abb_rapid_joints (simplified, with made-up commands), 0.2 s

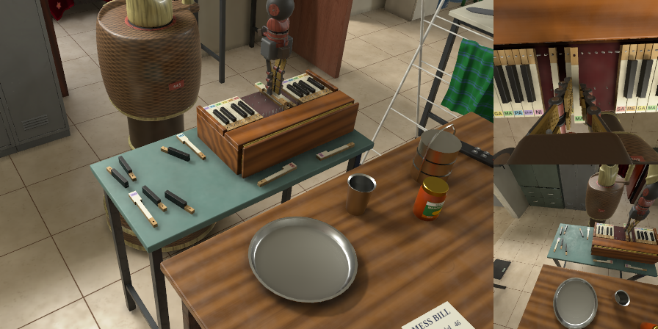R joints -22 16 36 97 -1 30 23, 509 195 153, 1 -1 -100, -1 -100 1, 11. Torso joints 255. Base. Camera 1566 -721 975, -61 47 -64, 59 81 4
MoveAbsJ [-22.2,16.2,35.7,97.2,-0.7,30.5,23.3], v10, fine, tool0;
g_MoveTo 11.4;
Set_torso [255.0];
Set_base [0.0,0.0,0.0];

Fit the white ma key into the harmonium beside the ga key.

MoveAbsJ [-22.0,16.4,35.9,97.2,-0.3,29.9,22.9], v30, fine, tool0;
g_MoveTo 0.1;
Set_base [0.1,0.2,0.0];
